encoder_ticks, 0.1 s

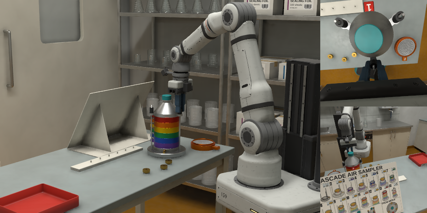R joints 89 14 107 1 59 -20, 74 -470 200, 1 0 -100, -93 -37 -1, 16. Torso joints 430. Base. Camera 1144 1181 621, -50 -84 -20, -86 51 0
3055,2205,3263,2055,2722,1815,16,430,0,0,2048

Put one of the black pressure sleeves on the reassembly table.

3055,2191,3242,2055,2757,1815,9,430,0,0,2048
